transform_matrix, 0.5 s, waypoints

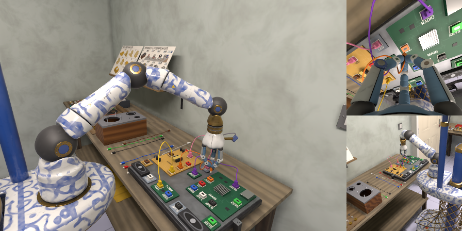R 581 -169 130, 0 0 -100, -86 -51 0, 2, tips 0 -9 147, 9 5 147, -6 4 146. Base. Camera 17 -637 588, 57 75 -33, 80 -60 2
matrix: 0.506 -0.862 0.002 0.581 -0.862 -0.506 -0.001 -0.169 0.002 -0.001 -1.000 0.130; gripper: 0.002; thumb: 0.000 -0.009 0.147; index: 0.009 0.005 0.147; middle: -0.006 0.004 0.146
base: 0.000 0.000 0.000

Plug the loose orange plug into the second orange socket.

matrix: 0.882 -0.471 0.003 0.582 -0.471 -0.882 0.008 -0.168 -0.001 -0.009 -1.000 0.124; gripper: 0.000; thumb: 0.000 -0.008 0.146; index: 0.007 0.004 0.147; middle: -0.005 0.003 0.146
